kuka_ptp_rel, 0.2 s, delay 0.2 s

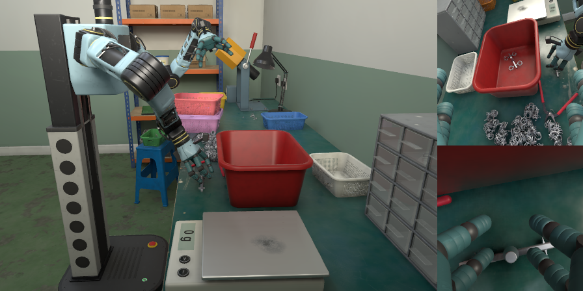R joints 77 51 -128 125 -165 69 27, 398 -210 39, 53 -11 -84, -21 -98 0, 34, tips 19 -25 131, 19 25 131, -19 25 131, -19 -25 131. L joints 39 37 -9 121 -87 88 -133, 447 102 423, 22 -83 -52, -94 -4 -35, 112, tips 19 66 131, 19 -66 131, -19 -66 131, -19 66 131. Torso joints 692. Camera 385 -1240 487, 6 95 -32, 100 -6 0

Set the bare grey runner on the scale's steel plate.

R: PTP_REL {A1 -0.16, A2 0.11, A3 -0.06, A4 0.10, A5 -0.26, A6 0.06, A7 0.10}
R: GRIP(26.6)
R: SET_thumb({thumb_x 0.0, thumb_y 6.4, thumb_z 0.0})
R: SET_index({index_x 0.0, index_y -5.4, index_z 0.1})
R: SET_middle({middle_x 0.0, middle_y -6.3, middle_z 0.0})
R: SET_ring({ring_x 0.0, ring_y 6.5, ring_z 0.0})
